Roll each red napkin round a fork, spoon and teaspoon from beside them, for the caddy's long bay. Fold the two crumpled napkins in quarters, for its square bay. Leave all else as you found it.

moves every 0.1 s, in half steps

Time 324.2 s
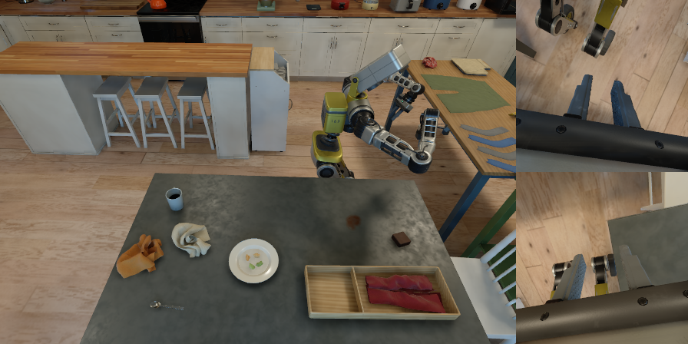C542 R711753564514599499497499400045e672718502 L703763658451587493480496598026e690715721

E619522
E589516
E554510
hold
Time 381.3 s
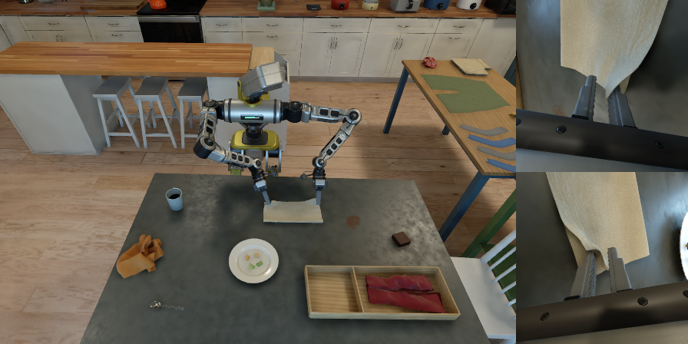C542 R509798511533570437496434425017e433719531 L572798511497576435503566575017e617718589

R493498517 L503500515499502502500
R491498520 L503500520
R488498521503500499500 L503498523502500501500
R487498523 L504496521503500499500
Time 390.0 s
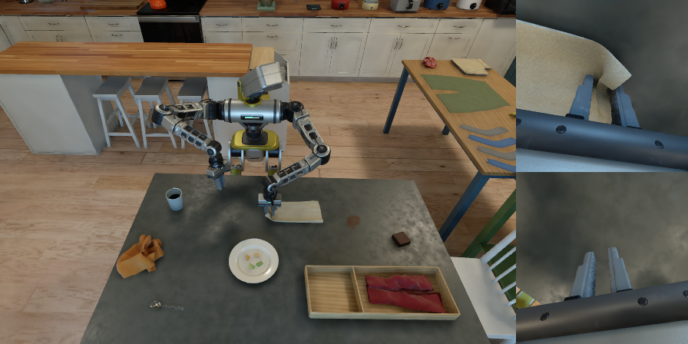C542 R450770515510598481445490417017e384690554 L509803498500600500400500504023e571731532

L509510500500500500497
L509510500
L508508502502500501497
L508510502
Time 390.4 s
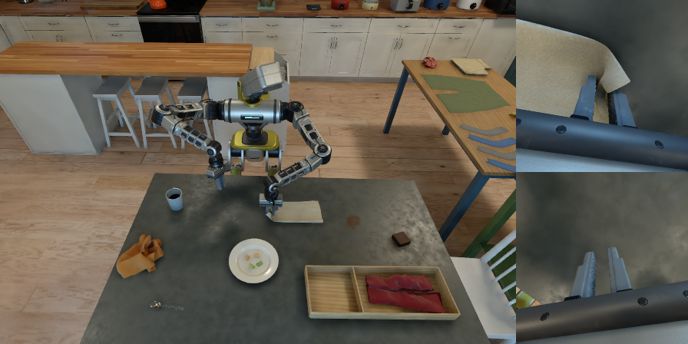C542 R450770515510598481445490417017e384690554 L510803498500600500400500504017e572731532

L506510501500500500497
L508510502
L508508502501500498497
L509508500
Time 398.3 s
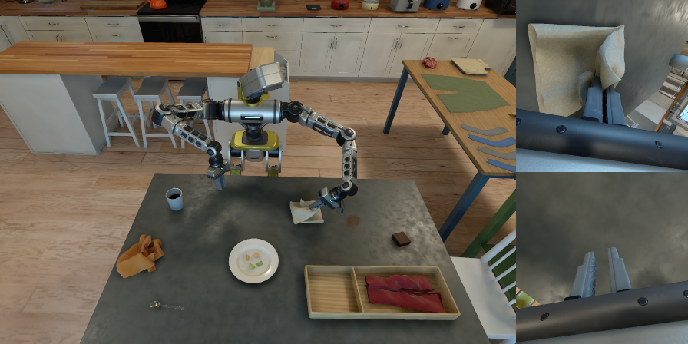C542 R450770515510598481445490417017e384690554 L560791499426567502433426502002e608731566

hold
hold
L504502500500500496500
L506506501500500488500
L507510504500498479500
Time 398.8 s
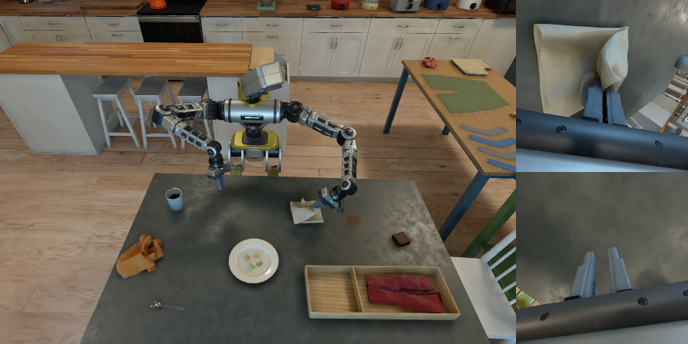C542 R450770515510598481445490417017e384690554 L561792499430571502429430502002e608731566

L509514505500498475500
L510514503499498472500
L509514505499498472500
L507514504499498472500
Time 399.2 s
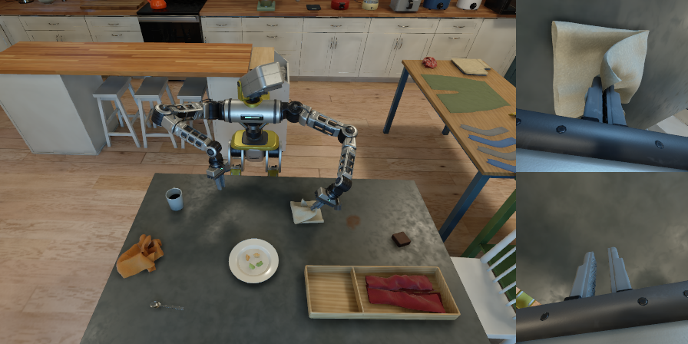C542 R450770515510598481445490417017e384690554 L563794500444583500417444501002e609728567

L505512503501500473500
L503512502501500473500
L503512502499498472500
L502512501499498472500e494490485
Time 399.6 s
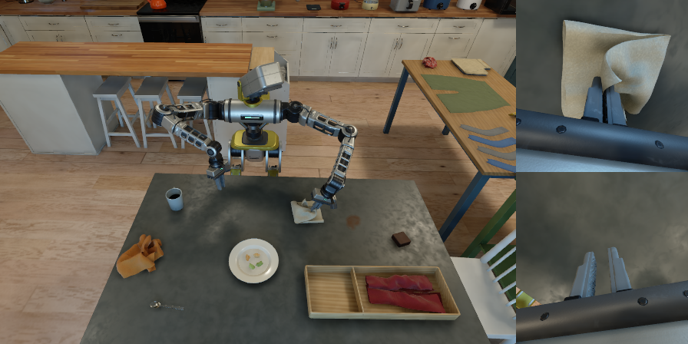C542 R450770515510598481445490417017e384690554 L564798500465594500406465500002e609727565

L502512501501498473500
L502510501501500478500
L501506503502500485500
L502504501499500493500
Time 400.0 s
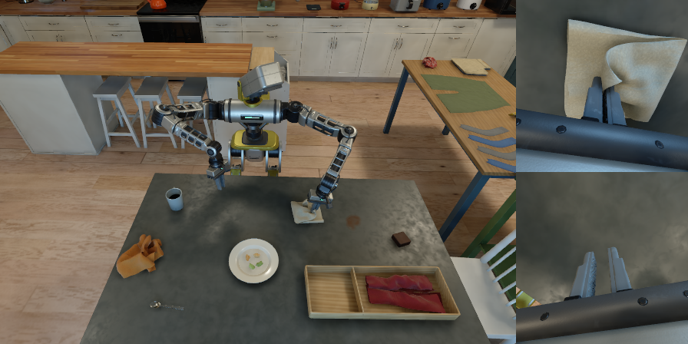C542 R450770515510598481445490417017e384690554 L564799500479598500402479499002e607726562

L500502500499500497500
hold
hold
hold
L500500500500500500522
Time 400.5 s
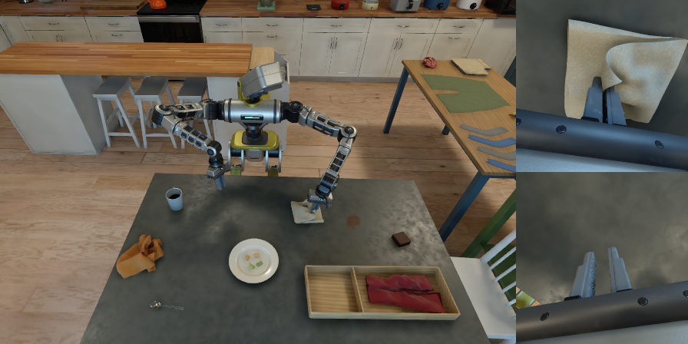C542 R450770515510598481445490417017e384690554 L564799500479598500402479499002e607726562

hold
hold
hold
hold
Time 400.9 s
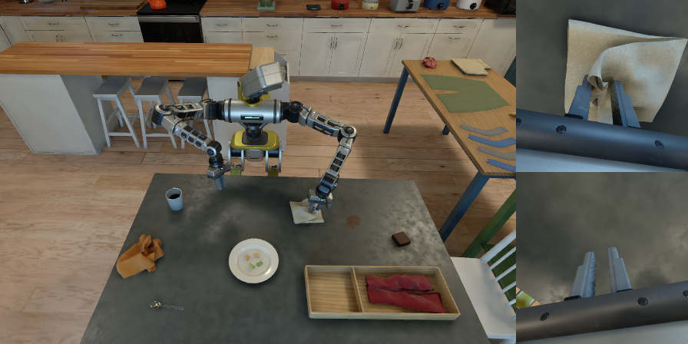C542 R450770515510598481445490417017e384690554 L564799500479598500402479499024e607726562

hold
hold
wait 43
L503502499501500498500
L509502500499500493500
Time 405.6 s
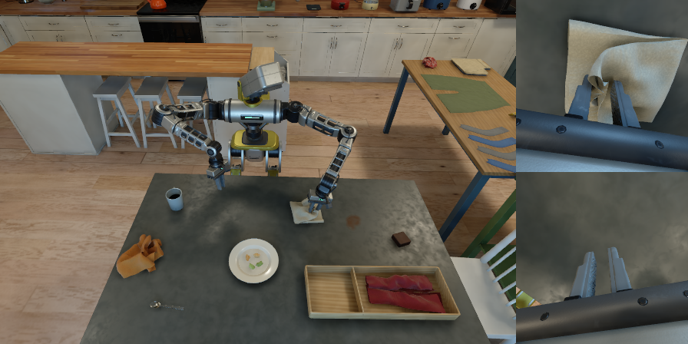C542 R450770515510598481445490417017e384690554 L565800500480598500402480499024e607726562

L515500502500500488500
L522500501500500488500
L525500500500500491500
L527500501501498494500
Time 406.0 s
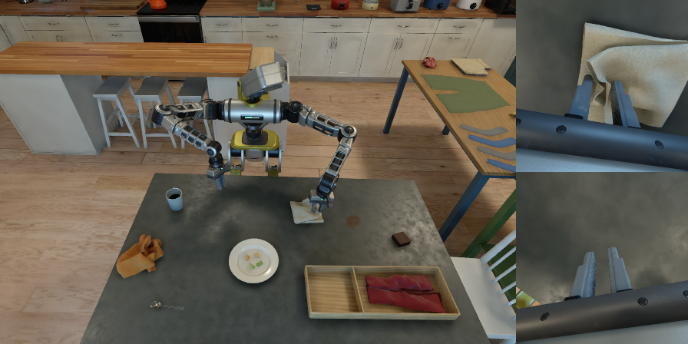C542 R450770515510598481445490417017e384690554 L569800501487599500401487499024e607725562

L525500500501500494500
L525498500500500496500
L525498500499500497500
L524496502
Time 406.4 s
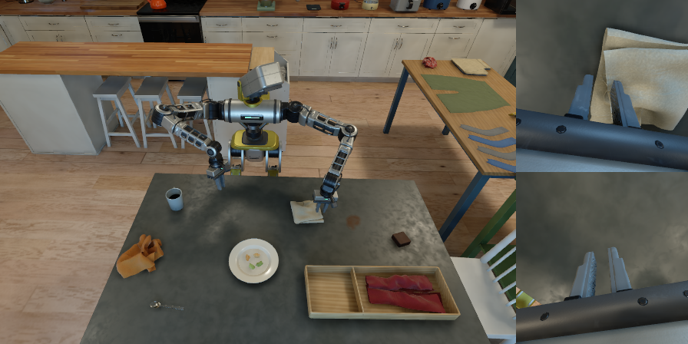C542 R450770515510598481445490417017e384690554 L574799501491600500400491499024e608725564

L522494501
L521492500
L518488501
L512484502
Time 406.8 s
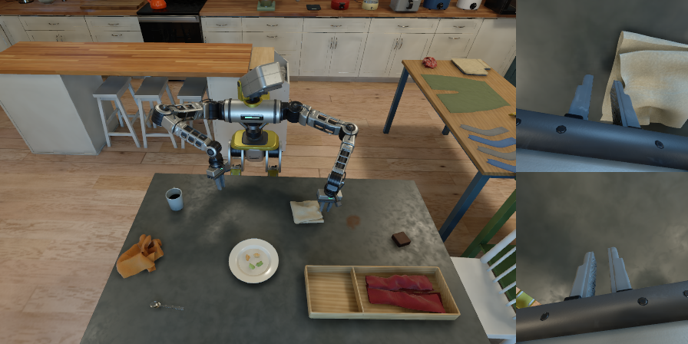C542 R450770515510598481445490417017e384690554 L579798501491600500400491499024e609724566

L508480502
L506478501
L506476501
L506476501
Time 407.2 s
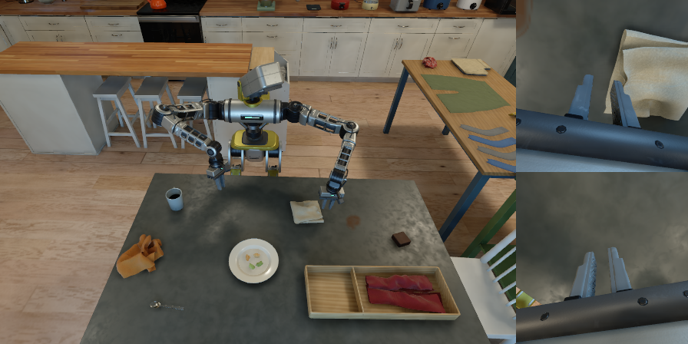C542 R450770515510598481445490417017e384690554 L581793501491600500400491499024e610722567

L504478500
L503478502
L502480501
L503484499
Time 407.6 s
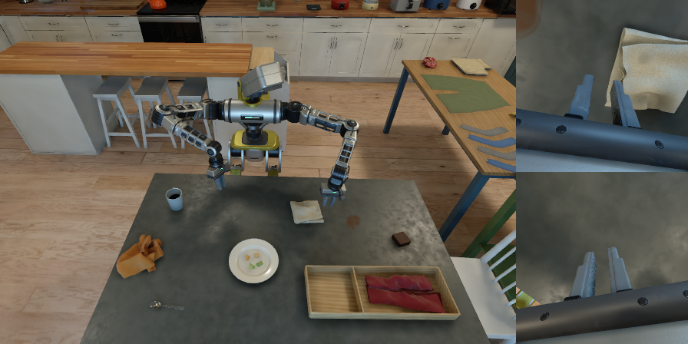C542 R450770515510598481445490417017e384690554 L581788501491600500400491499024e611721568

L503490499
L500496500
hold
hold
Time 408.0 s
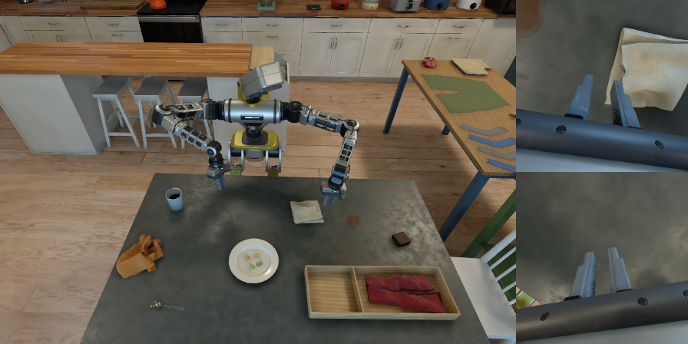C542 R450770515510598481445490417017e384690554 L582786501491600500400491499024e611721568

hold
E492498
E470494
E437489
E404484
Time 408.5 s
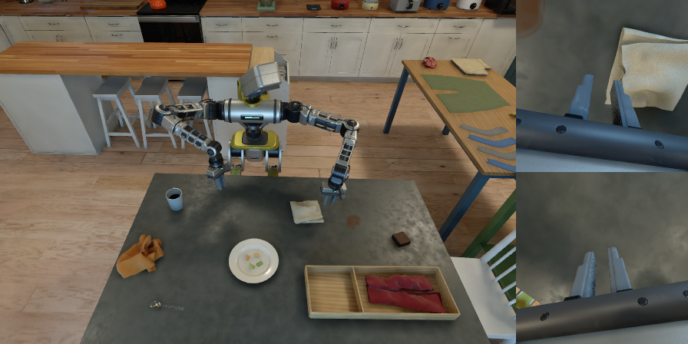C542 R450770515510598481445490417017e384690554 L582787501491600500400491499024e611721568

E380480
E370478
E375479
E394483
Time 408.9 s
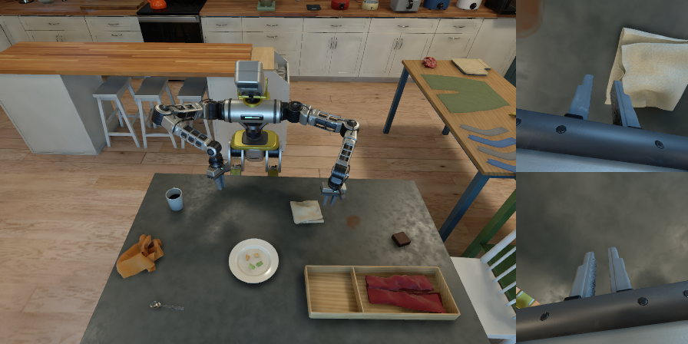C542 R450770515510598481445490417017e384690554 L582787501491600500400491499024e611721568

E427488
hold
hold
hold
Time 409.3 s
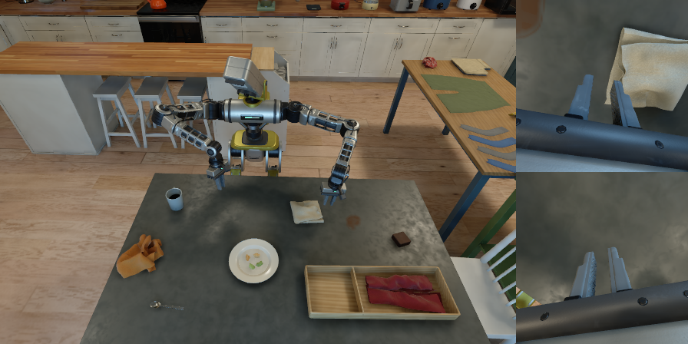C542 R450770515510598481445490417017e384690554 L582787501491600500400491499024e611721568

hold
hold
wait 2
R491494484500504500513
R481488465497510499500
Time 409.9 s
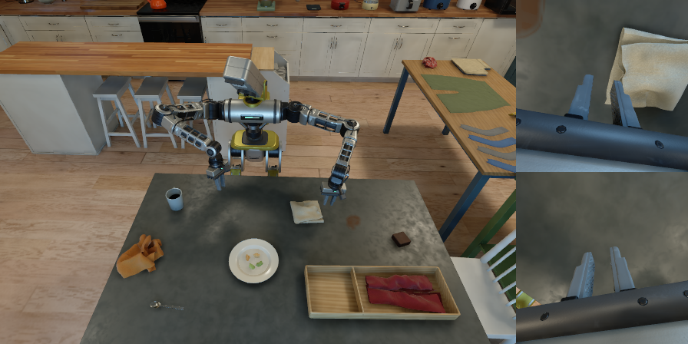C542 R449770513510598481444490418030e384690554 L582787501491600500400491499024e611721568

R467484446495516498500e494498507
R454482437495522498500e489498511
R445484434494526496500e487504512
R440490434494526496500e487508510
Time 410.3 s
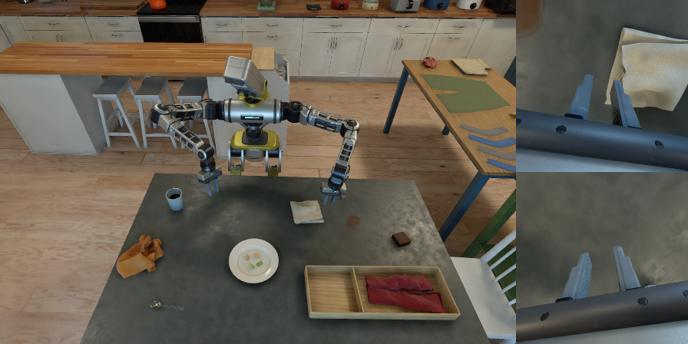C542 R439766500508597476431488428030e382690556 L582787501491600500400491499024e611721568

R438494435494528496500e488510507
R435496438493530494500e490510506
R434498440493530494500e489514505
R433502443492530497500e486526503
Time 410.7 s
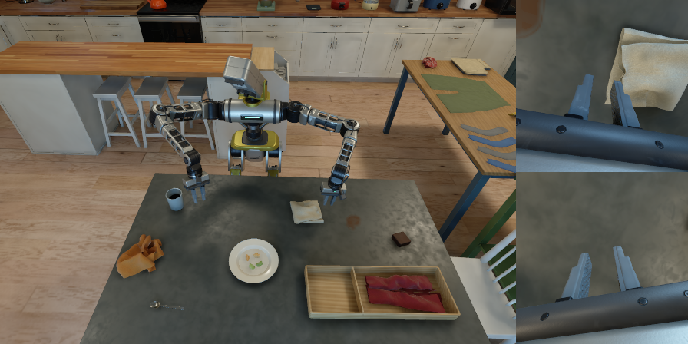C542 R425765487507595470417489446030e379693558 L582786501491600500400491499024e611721568

R430506446492532497500e486530503
R429508449493532494500e492522501
R429508449491532495500
R430512451492532497500
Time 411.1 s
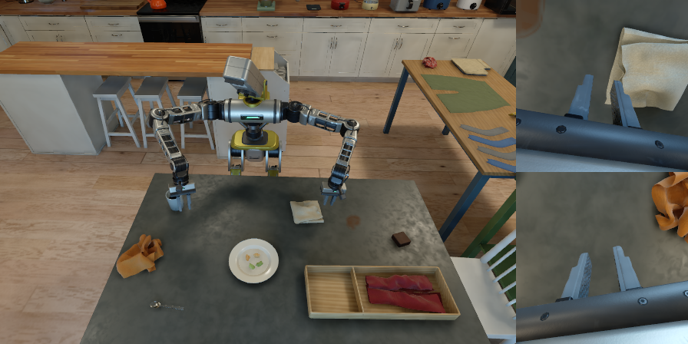C542 R411767476503594465407490465030e377698558 L582787501491600500400491499024e611721568

R431516453494530496500
R431518453493530494500
R429520454491532495500
R428522456492532497500
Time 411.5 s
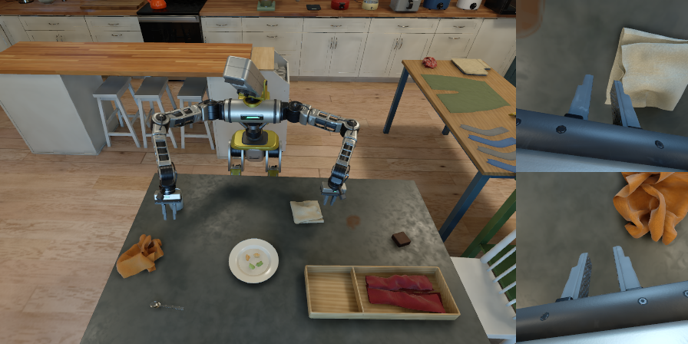C542 R394771465496591460401492492030e379703555 L582787501491600500400491499024e611721568

R429526458492530497500
R430532462492528497500
R445530471495522498500
R462524481497514497500
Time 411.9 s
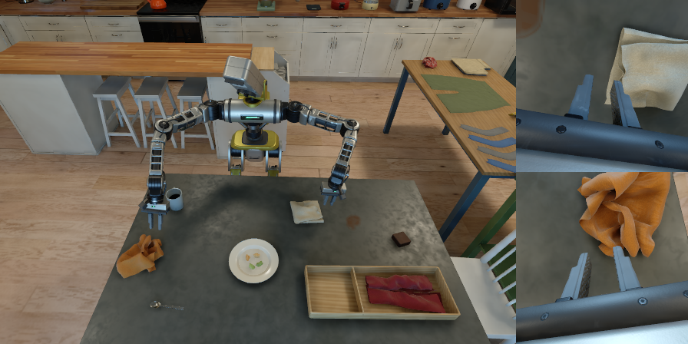C542 R379777457490590457401495513030e382709550 L582787501491600500400491499024e611721568

R481512491497506499500
hold
hold
R494504500498500501510
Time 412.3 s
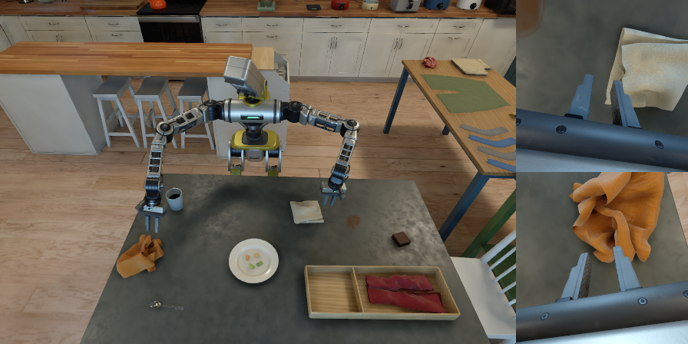C542 R377779456489589456401496516030e383711549 L582787501491600500400491499024e611721568

R486508502496498502500
R478514500494496502500
R476520499493494503500
R476524499491494504500
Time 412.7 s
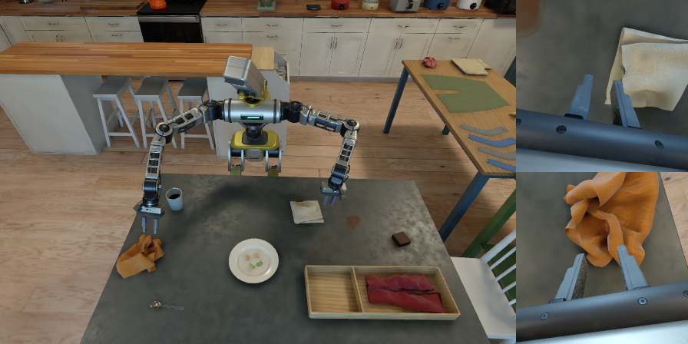C542 R373781456489588453401495514040e381713551 L582787501491600500400491499024e611721568

R478528500489494505500
R482530499491494504500
R487532499493494503500
R488532496
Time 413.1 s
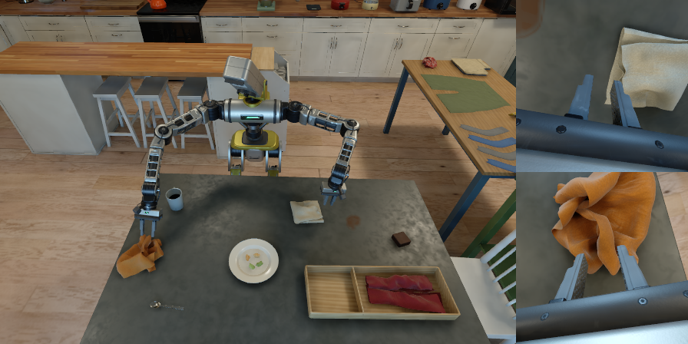C542 R368789456489583446401493509040e380717553 L582787501491600500400491499024e611721568

R490534496
R495534493498500501500
R498534494
R498528494
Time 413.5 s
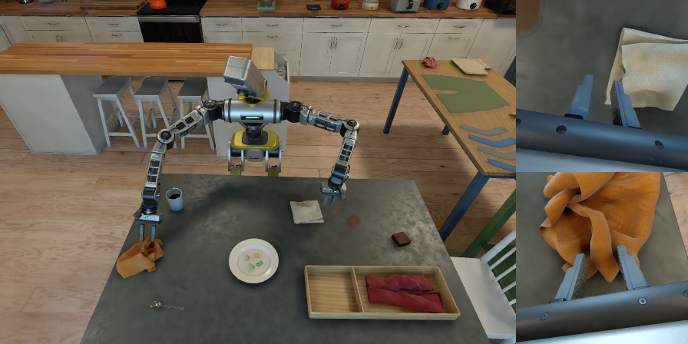C542 R367796455489583445401492509040e382723551 L582787501491600500400491499024e611721568

R498520496
R499510498
hold
hold
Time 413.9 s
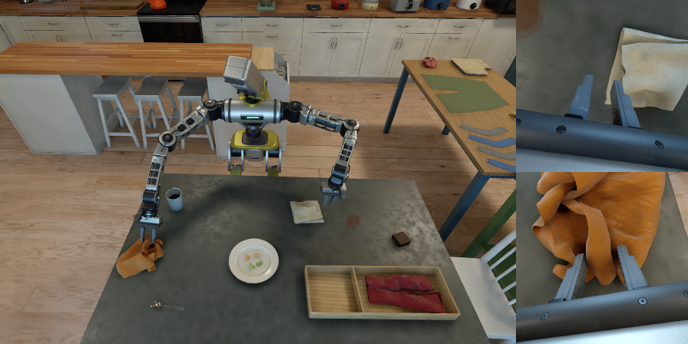C542 R366799454489583445401492509040e384725550 L582787501491600500400491499024e611721568

hold
R502500499500500500490
R500500500500500500490
R500500500501500502490
R500500500500500500490
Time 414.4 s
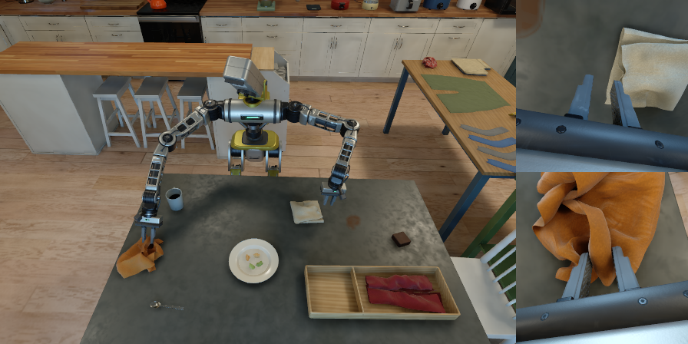C542 R367799454489583445401492509028e384725550 L582787501491600500400491499024e611721568

R502500499500500500490
R498500501500500500490
R500500500500500500491
R500500500500500500495
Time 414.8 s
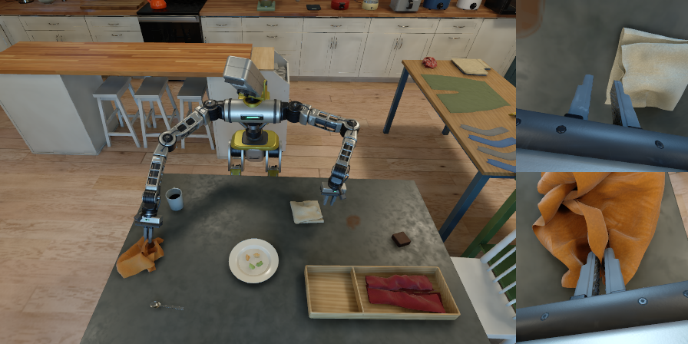C542 R367799454488583445401492509009e384725550 L582787501491600500400491499024e611721568

hold
hold
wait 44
E508502
E527506
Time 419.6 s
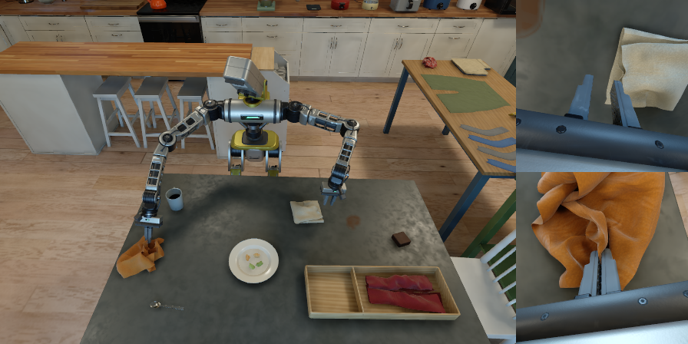C542 R367799454488583445401492509002e384725550 L582787501491600500400491499024e611721568

E549510
E558511
E545509
hold
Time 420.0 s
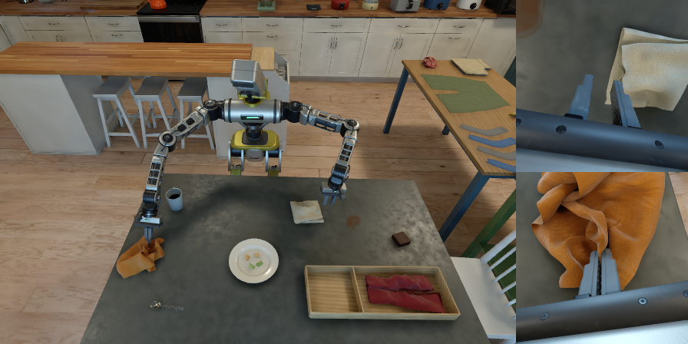C542 R367799454488583445401492509002e384725550 L582787501491600500400491499024e611721568

hold
hold
hold
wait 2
R502482500 L498496500500500500508
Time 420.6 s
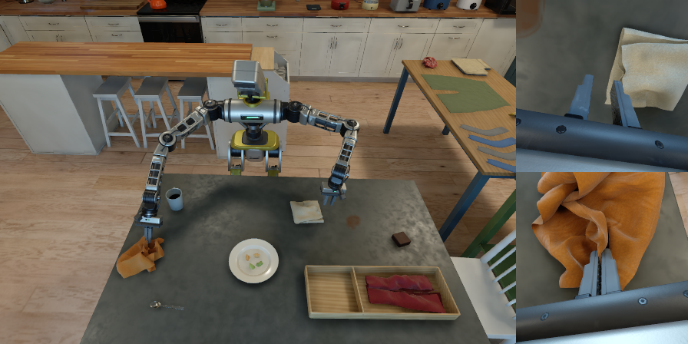C542 R367799454488583445401492509002e384725550 L582787501491600500400491499024e611721568

R504462499 L496490501
R506438501 L492484501
R512424500e483444510 L490482499498504502500
R514416500 L486480500495508505500
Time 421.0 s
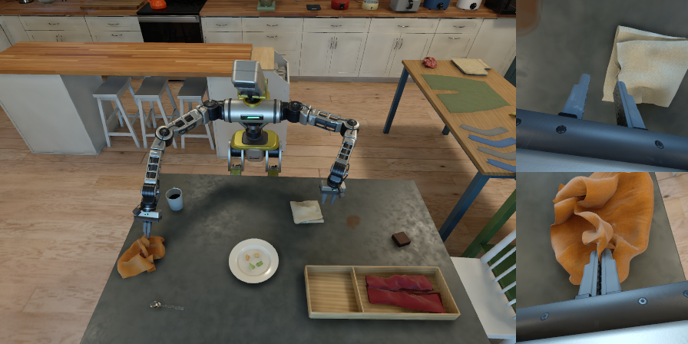C542 R368786454488583445401492509002e380716552 L580784501490600500400490500032e611720568

R516416502 L484480500491510507500
R519418503 L482480499489514510500
R523418503 L480478499489516510500
R527420502500498500500 L476480499488518512500
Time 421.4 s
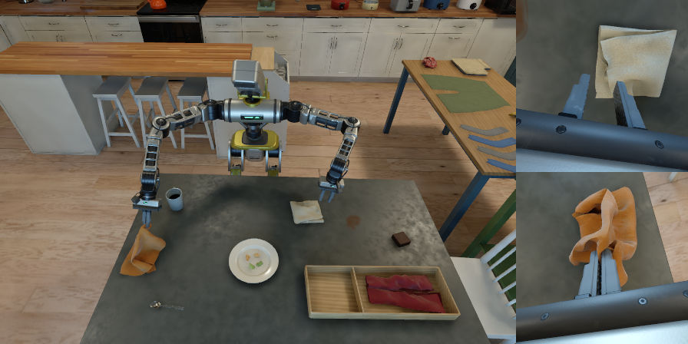C542 R373768454488583445401492509002e378706555 L576779501484598494402484511032e613719571

R527422504502496500500 L474480500486520514500
R529424506502492500500 L474480500486520514500
R533428507502490502500 L471480498484522514500
R533434507503488504500 L469480498484524516500
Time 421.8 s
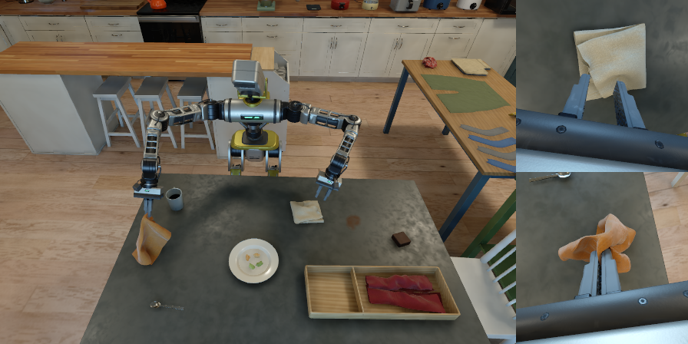C542 R379751456491583445400491504002e377699557 L570774501472595486407476529032e614718575

R533436507505484503500 L470482500484524516500
R534442509504484501500 L470484500484522514500
R534446509504484501500e507476505 L469486498484522514500
R536450509504482501500e510474501 L467486499484522516500
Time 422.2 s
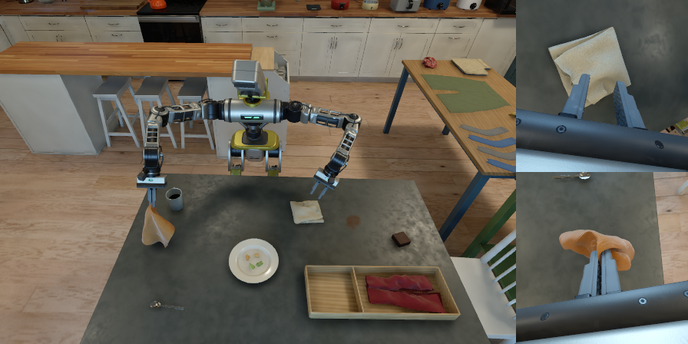C542 R386738458496585447401489491002e378693558 L563771501458589481417471548032e615718578

R536454511504482501500 L469486498484522516500
R536456513503482504500 L469486498484524514500
R536460513503482504500 L467488499484524514500
R538462513505480503500 L467490499484522516500
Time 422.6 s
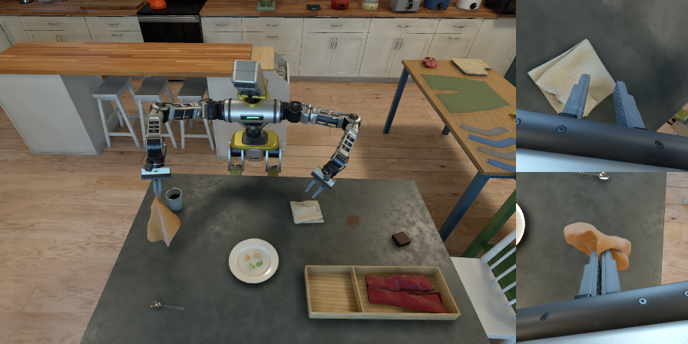C542 R394729460500586448403488479002e380689559 L557768501446582479429469563032e615719578

R538464515505480503500 L467490499484522516500
R538464515504480501500 L467488499484524514500
R539466517506480501500 L465490499484524514500
R541468518505480503500 L465490499484522516500e496502488
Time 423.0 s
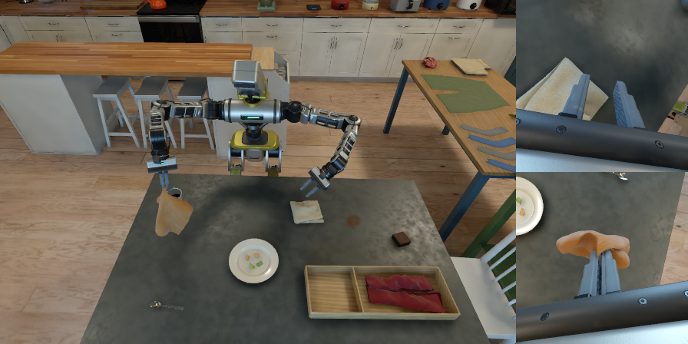C542 R403720464507588453408487462002e382686558 L549765501432571481448470580032e614720577

R541470520505480503500 L467490499484522516500
R543472520505478503500 L465492499484522514500
R544474522505478503500 L464494499484524514500
R546474526505478503500 L464492499484524516500
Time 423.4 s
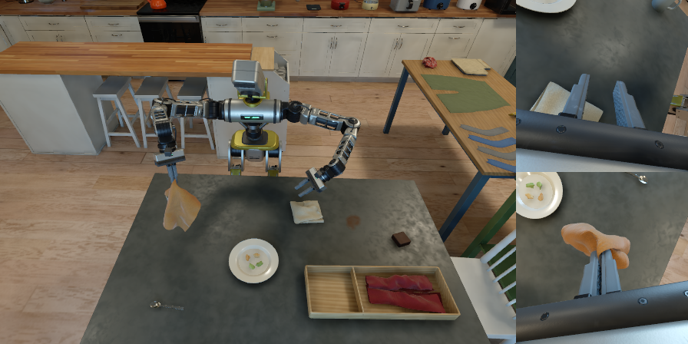C542 R413714468512590457416486447002e384683558 L541764500421560486466476591032e613722573

R548474528507476503500 L464492501484522516500
R550478527507476503500 L462494501484522514500
R553478531505476503500 L462496499484522514500
R556478537505476503500 L458496500484524516500
